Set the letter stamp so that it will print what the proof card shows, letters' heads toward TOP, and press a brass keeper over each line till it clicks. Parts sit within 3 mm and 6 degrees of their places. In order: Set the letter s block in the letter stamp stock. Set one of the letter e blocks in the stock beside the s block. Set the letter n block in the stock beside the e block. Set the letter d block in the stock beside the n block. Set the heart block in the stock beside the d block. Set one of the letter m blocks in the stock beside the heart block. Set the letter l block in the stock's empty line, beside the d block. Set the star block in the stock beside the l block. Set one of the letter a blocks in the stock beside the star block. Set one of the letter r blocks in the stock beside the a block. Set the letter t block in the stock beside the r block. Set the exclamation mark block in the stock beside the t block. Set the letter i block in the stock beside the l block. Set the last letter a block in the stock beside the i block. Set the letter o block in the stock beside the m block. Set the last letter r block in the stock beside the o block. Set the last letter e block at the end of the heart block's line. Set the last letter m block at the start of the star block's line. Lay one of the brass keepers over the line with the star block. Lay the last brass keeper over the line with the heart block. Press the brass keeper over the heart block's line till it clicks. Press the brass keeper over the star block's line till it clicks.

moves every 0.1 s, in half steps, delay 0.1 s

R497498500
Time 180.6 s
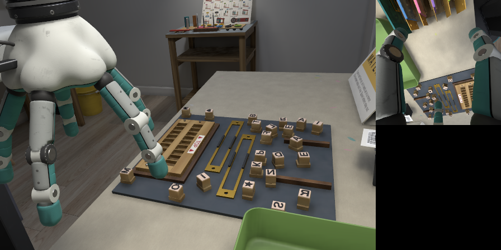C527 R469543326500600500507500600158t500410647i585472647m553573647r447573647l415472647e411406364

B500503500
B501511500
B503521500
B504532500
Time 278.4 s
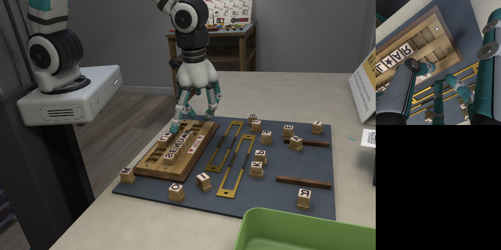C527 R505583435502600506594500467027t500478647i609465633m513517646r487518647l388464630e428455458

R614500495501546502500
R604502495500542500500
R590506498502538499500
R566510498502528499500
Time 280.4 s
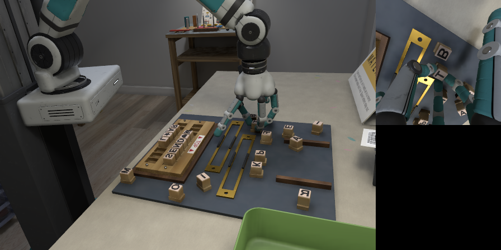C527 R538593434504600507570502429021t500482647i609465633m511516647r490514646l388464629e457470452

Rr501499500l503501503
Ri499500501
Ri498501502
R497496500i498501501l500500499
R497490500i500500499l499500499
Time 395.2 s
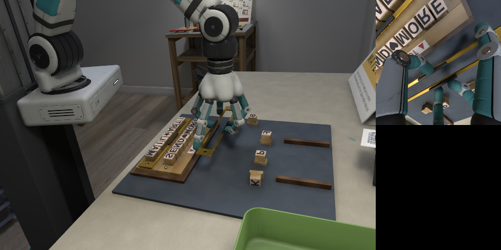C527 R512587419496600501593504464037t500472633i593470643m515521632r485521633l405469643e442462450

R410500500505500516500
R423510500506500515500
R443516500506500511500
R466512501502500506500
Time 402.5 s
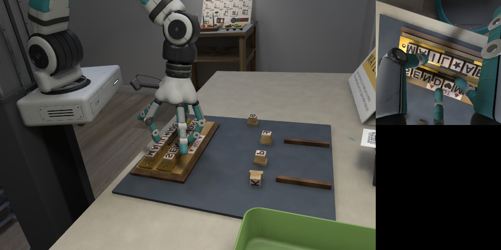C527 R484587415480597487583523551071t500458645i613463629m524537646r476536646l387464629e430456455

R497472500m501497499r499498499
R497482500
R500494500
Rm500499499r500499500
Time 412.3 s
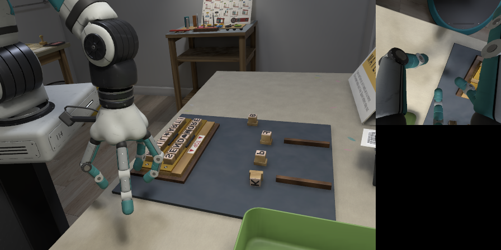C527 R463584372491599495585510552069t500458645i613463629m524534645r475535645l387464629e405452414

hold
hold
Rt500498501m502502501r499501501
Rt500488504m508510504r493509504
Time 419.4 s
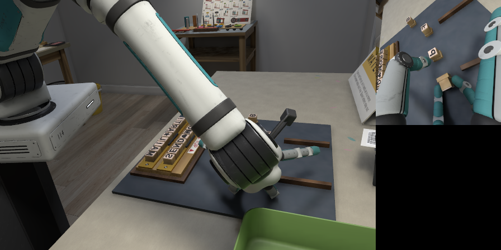C527 R528591382522561576483579441053t500466646i611464631m521528647r480528647l387463629e452486379

Rt500501499i502500498m499499499r501498499l500501500
Rt500502499i500500499m498498499r502498499l502501502
Rt500499500i502499498m499500500r501500500l500500499
Rt500502500i502499498m499499500r501499500l500500499
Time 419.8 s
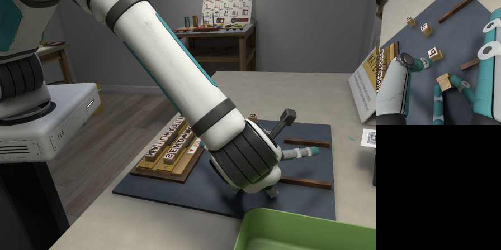C527 R528591382522561576483579441046t500469646i609465633m519525646r482525646l389464631e452486379

Ri502499498m499499500l500500499
Ri500500499l499500500
Ri500501500
Rr501499500l499500499
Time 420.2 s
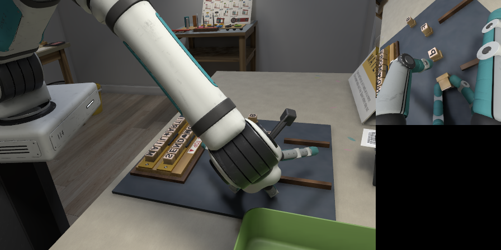C527 R528591382522561576483579441045t500470646i608465634m519525646r482524646l392465634e452486379

R498490501i502499498l501500501
R498482501i502499498m499499500l503501502
R498470501l502500501
R498464501
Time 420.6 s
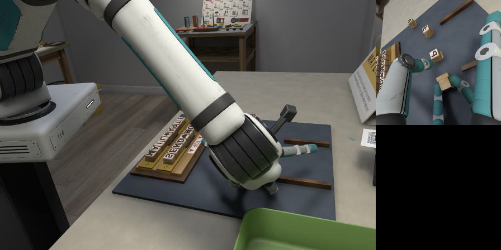C527 R528589382522561576483579441044t500470646i606466635m519525646r482524647l393465635e451485380

R498476501496498501500t500501500r501499499l501500500
R497494502490498503500
R498500507482496506500
R497498510475496506500
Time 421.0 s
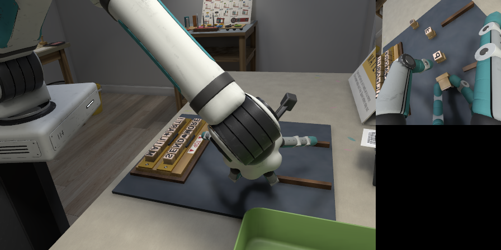C527 R528585382520566573483575437043t500471646i605466636m519524647r482523646l395466635e449482382

R496496511470494507500t500499501i505498496r500501501l495499496
R496496511469494508500
R496496511466494508500i504499497
R497496512465494506500i504499497m498500500r501501500l497499498
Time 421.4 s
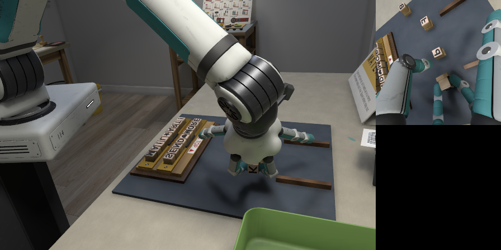C527 R527586384513581557482559421044t500470647i608465634m518524646r482524647l391465632e448476389

R495496514465494506500i504499496
R497496512465494506500l498499499
R496496511465492506500i504499496r502500500l498499499
R496496511465492506500i504499496
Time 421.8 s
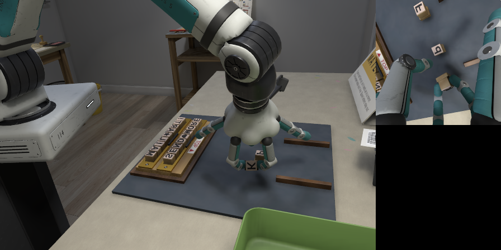C527 R526586386506594534483535408045t500470647i609465632m518524647r482525647l388463630e445470397

R495496514466494505500
R495498514466494505500m498499500r502499499l499500499
R496498511466494505500
R496500511465494503500r502499499
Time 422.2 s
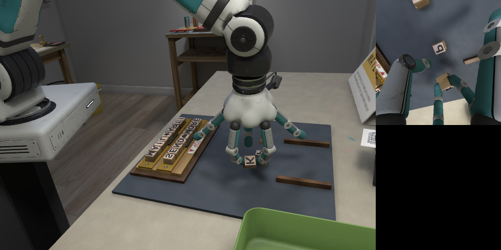C527 R526586388501600510487510401044t500470647i610465632m518524647r482525647l389464630e443467405

R496502511467494502500r502499499
R496506511472494503500
R496508508480496503500m498499499
R498508504486498501500
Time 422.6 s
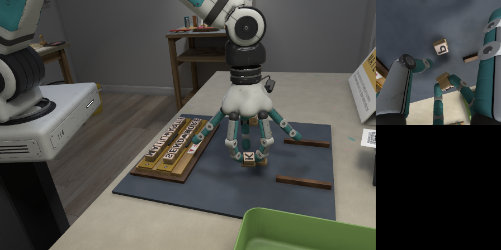C527 R525587389499599487492487401044t500470647i610465632m518524647r482524646l389464631e443466412

R498506501
hold
Rm498500499
hold
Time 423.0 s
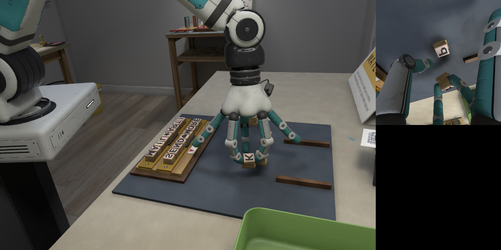C527 R525588390499599483492483402043t500470647i610465632m518523647r482524646l389464631e444466413

R497500500
R497512500
R496526498
R498526497m498500500
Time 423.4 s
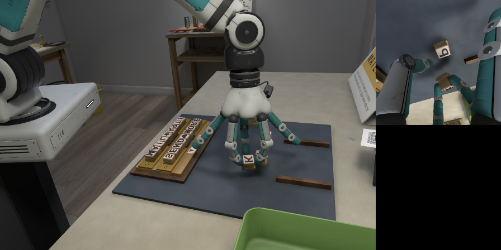C527 R525590390499599483492483402043t500470647i610465632m518524646r482524646l389464631e445467413

R499518498r503500500
R499512498
R499506498t500498500m499502500r501502500
Rt500495500m501505500r499505500
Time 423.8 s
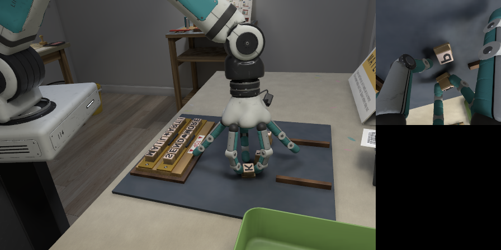C527 R525594390498599483492483402044t500470647i610465632m518524647r483524647l389464631e447468413

Rt500492500m504509499r496508499
Rt500493500m505509499r495509499
Rm504505500r496505500
Rm502501501r497501501
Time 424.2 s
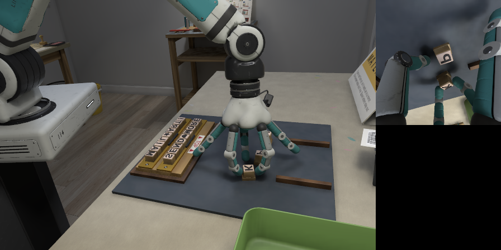C527 R525594390499599483492483402061t500462647i610465632m522533646r479532646l389464631e447469413

Rm501499501
Rm500498500
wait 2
R498496501
R498486501
R497474500
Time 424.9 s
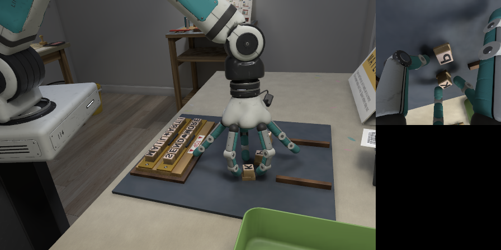C527 R525594390499599483492483402063t500461647i610465632m523532647r477532647l389464631e447468413

R499456498
R499446498
R499460498
hold
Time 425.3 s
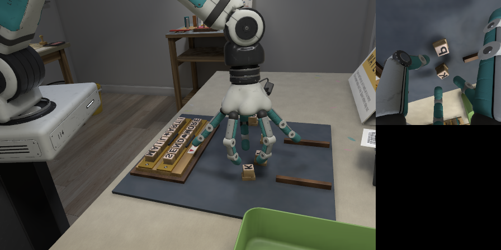C527 R525586390499599483492483402063t500461647i610465632m523532647r477532647l389464631e443466413

hold
hold
R497484500
R497470500
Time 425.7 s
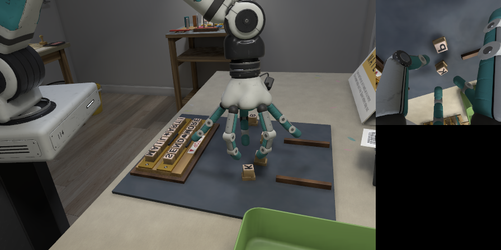C527 R525584390499599483492483402063t500461647i610465632m523532647r477532647l389464631e442465413

R503468498
R509472496504500499500t500498500m501501500r500501500
R516464491507500500500t500495500m503504500r498503500
R520450487510500500500t500492500m505507500r496506500
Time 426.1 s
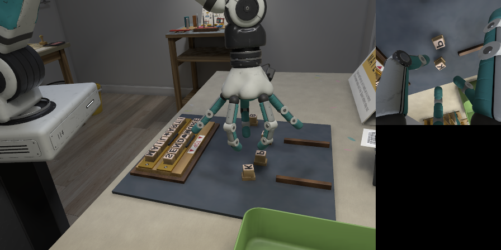C527 R526578390499599484492484402063t500461647i610465632m523532647r477532647l389464631e440464413

R526440485512500499500t500490500m506508500r494508500
R531434485514500499500t500489500m506509500r493509500
R529438486514500499500t500489500m507509500r493510500
R524446489512500499500t500489500m507510500r493510500
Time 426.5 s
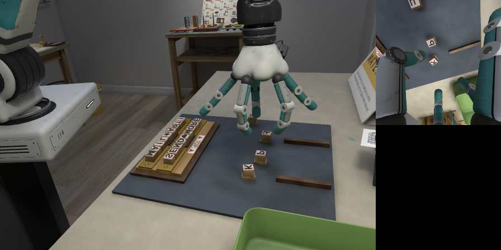C527 R532566387499600493492493401084t500449647i610465632m529540647r471540647l389464631e440464411

R517460492509500498500t500489500m507510500r493510500
R510472493
R504484495503500500500
R502494499
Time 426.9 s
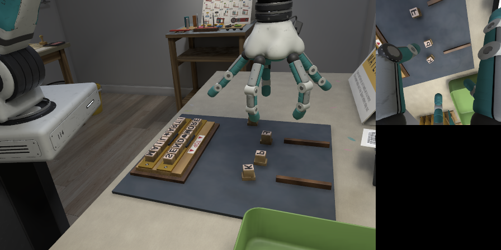C527 R536557385500600499492499400111t500436647i610465632m537551647r463551647l389464631e441465409

hold
hold
hold
hold
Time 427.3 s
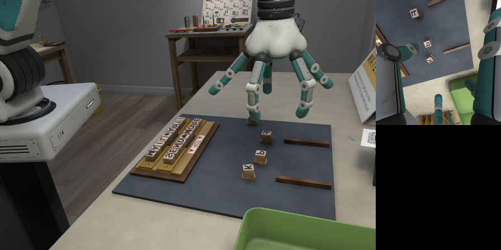C527 R536557385500600500492500400114t500435647i610465632m538553647r462553647l389464631e442465409

hold
hold
hold
hold
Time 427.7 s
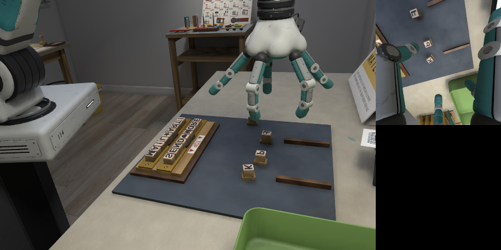C527 R536557385500600500492500400114t500435647i610465632m538553647r462553647l389464631e442465409

hold
hold
hold
hold
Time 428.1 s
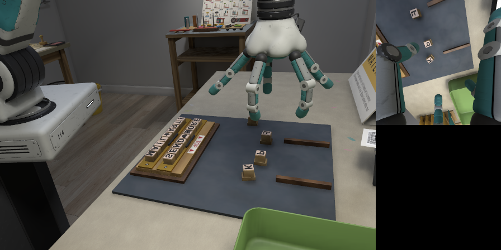C527 R536557385500600500492500400114t500435647i610465632m538553647r462553647l389464631e442465409

done
